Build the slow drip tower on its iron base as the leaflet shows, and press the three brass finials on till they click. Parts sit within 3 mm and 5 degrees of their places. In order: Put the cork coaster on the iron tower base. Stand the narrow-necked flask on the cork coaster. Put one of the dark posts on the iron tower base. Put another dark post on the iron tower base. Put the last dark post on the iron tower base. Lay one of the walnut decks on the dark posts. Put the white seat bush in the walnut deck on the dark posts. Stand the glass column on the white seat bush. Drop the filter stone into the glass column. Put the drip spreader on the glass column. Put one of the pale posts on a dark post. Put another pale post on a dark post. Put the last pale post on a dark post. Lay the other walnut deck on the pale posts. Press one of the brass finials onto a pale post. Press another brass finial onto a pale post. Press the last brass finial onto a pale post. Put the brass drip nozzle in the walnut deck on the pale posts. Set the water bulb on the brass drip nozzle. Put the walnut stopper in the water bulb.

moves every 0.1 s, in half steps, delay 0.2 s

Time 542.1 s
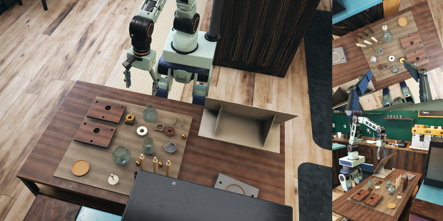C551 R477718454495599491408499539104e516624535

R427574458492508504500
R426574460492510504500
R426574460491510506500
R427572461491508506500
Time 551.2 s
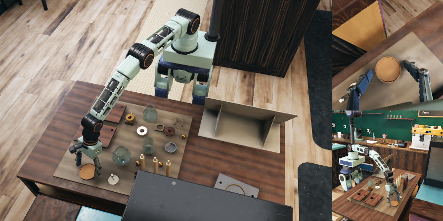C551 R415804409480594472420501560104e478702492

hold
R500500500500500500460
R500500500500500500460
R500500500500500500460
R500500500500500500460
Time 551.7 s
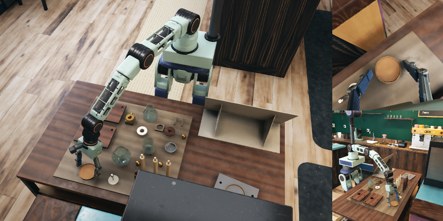C551 R415804409480594472420501560093e478702492

R500500500500500500460
R500500500500500500490
R500500500500500500490
R500500500500500500490
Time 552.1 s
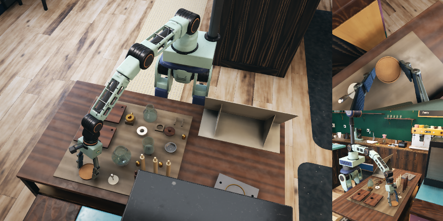C551 R415804409480594472420501560082e478702492

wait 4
R500488500
R500470500
R500444500
R500422500
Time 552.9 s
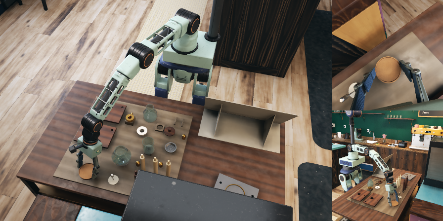C551 R415801409480594472420501560082e478699492

R500404500501502498500
R502398501
R511398498
R522402496
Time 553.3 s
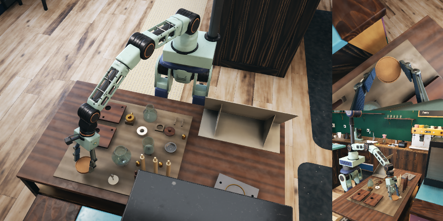C551 R415781409480594472421501561082e480686494

R542418493500498500500
R560438491500496500500
R582458487501494498500
R595472484501492498500
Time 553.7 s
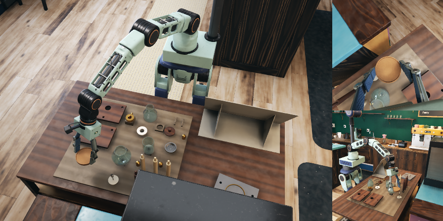C551 R424763407480594471420501560082e486670496

R600482483500492500500
R603484482500494500500
R603484482501494498500
R605486483501492498500
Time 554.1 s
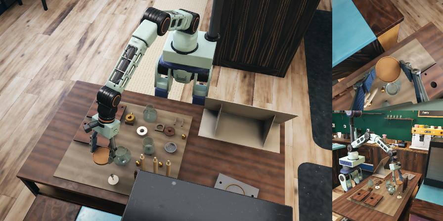C551 R446758404482594470417501555082e498659496

R603488482500492500500
R603490482500494500500
R603494482501494498500
R606498482501492498500
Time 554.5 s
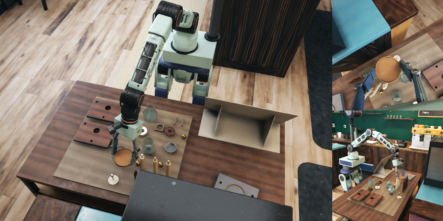C551 R469755400483594469414501550082e510653496

R603502482500492500500
R603506482500494500500
R603512482500494500500
R603516482500492500500
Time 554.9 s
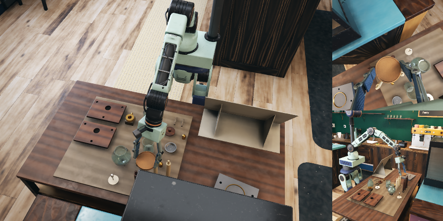C551 R492756396485594469411501546082e521651495

R603520482500492500500
R605522483500492500500
R603526482498492499500
R598530483498492499500
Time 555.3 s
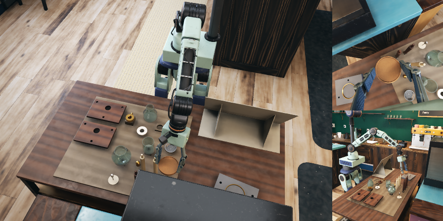C551 R515760392487594468409501541082e533654492

R600534483498492499500
R600536483500494500500
R596540485500494500500
R596542485498492499500
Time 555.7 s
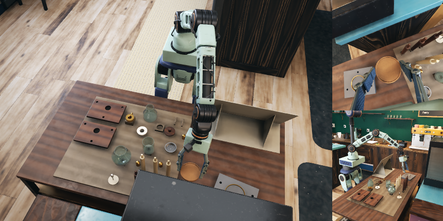C551 R537767389488594467407501536082e544660489

R595542484498492499500
R598542483498492499500
R598544483500492500500
R594542485500492500500
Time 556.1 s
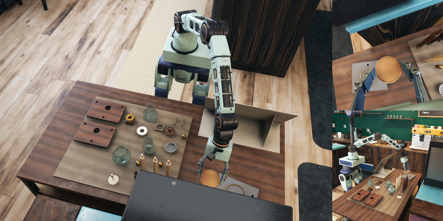C551 R556776386490594467405501531082e551667486

R594546485498492499500
R586550485497492500500
R564558489
R542560493498498499500
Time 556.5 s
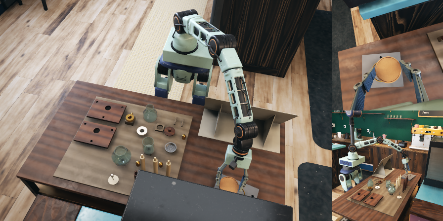C551 R579787382492594466403501526082e563686483

R521548495
R508532499
R502518501
R500504500
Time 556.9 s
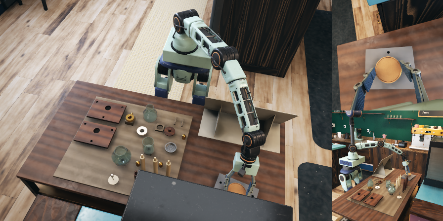C551 R585798381492594466403501525082e566697482

hold
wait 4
R499502502
R498506503503500500500
R497508505
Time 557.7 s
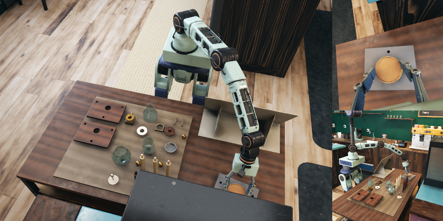C551 R585798381492594466403501525082e566697482

R498512503503500500500
R500512500
R500512500
R500508500
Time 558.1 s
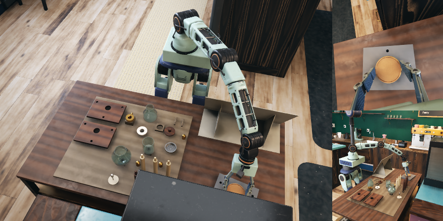C551 R584800382493594467403501525082e565699481

hold
R500502500
hold
hold
